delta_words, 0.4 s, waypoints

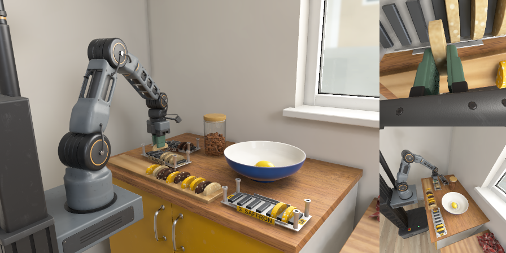R -144 383 1238, 0 100 -2, 69 -1 -72, 13. Base. Camera 1362, -1 24 97, 100 3 0

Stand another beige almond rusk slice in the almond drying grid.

R right 6 down 32 away 24 cw 1 close 2 B500500500
